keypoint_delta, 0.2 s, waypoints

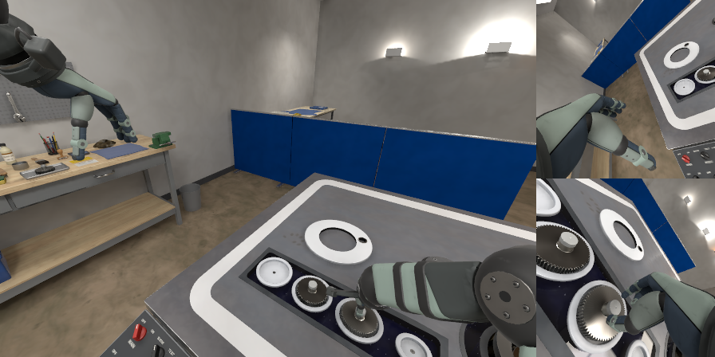R 251 570 405, 1 100 0, 44 0 90, 22, tips 13 15 104, 12 63 106, 5 36 62, -9 34 55. L -263 105 357, 0 100 0, -22 0 -97, 81, tips 13 10 103, 18 -89 104, 3 -89 105, -11 -90 102. Base. Camera 642, 0 42 91, 100 0 0

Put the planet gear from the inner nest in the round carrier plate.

R501502499500499501500499501t501500500i501500500m500500499r500500500 L501500499499500501499499501 B500500500
